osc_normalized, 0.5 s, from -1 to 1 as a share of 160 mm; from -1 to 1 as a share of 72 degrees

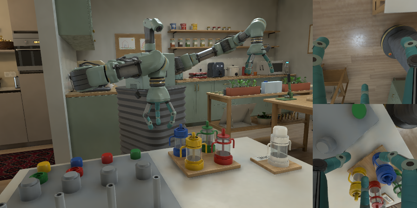R 432 -329 157, 2 0 -100, 14 99 0, 63, tips 0 -39 147, 35 20 146, -34 20 146. L 526 339 336, 0 0 -100, 0 -100 0, 142, tips 0 82 147, 71 -41 147, -71 -41 147. Base. Camera 1006 -870 373, -72 67 -17, 68 73 -4

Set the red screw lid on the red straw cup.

[-0.307, -0.676, -0.154, 0.005, 0.000, 0.207, 0.11, 0.000, 0.000, 0.000, 0.000, 0.000, 0.000, 0.000, 0.000, 0.000, -0.001, -0.002, 0.001, 0.000, 0.000, 0.000, -1.00, 0.000, 0.000, 0.000, 0.000, 0.000, 0.000, 0.000, 0.000, 0.000, 0.000, 0.000, 0.000]
